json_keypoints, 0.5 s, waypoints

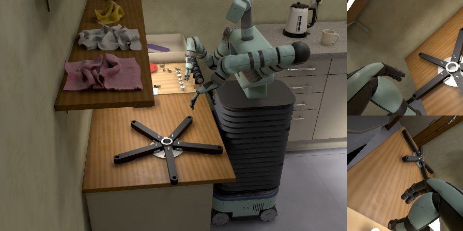R 339 -184 120, 18 -5 -98, 25 97 0, 44, tips 13 11 105, 18 67 106, 4 68 105. L 360 468 312, 0 0 -100, -98 -18 0, 81, tips 13 10 103, 18 -89 104, 3 -90 105. Base. Camera 621 1814 1123, -8 -84 -54, -100 10 0
{"right": {"points": [316.7, -178.4, 237.8, 330.9, -215.0, 119.9, 347.0, -152.7, 120.0], "thumb": [13.0, 10.6, 104.7], "index": [17.5, 67.4, 105.7], "middle": [3.7, 67.7, 105.4]}, "left": {"points": [360.2, 467.4, 432.3, 310.4, 458.8, 312.3, 409.4, 476.7, 312.2], "thumb": [12.7, 10.4, 103.3], "index": [17.8, -89.1, 104.3], "middle": [3.4, -89.5, 105.2]}, "base": [0.0, 0.0, 0.000]}

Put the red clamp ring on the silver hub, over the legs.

{"right": {"points": [317.3, -176.3, 237.9, 330.9, -213.9, 120.3, 347.6, -151.9, 119.9], "thumb": [12.9, 10.9, 104.7], "index": [17.5, 67.6, 105.7]}, "left": {"points": [360.1, 468.7, 432.0, 310.8, 459.4, 311.9, 409.9, 476.5, 312.0], "thumb": [12.7, 10.3, 103.3], "index": [17.8, -89.0, 104.3], "middle": [3.4, -89.5, 105.3]}, "base": [-0.1, -97.0, -0.002]}
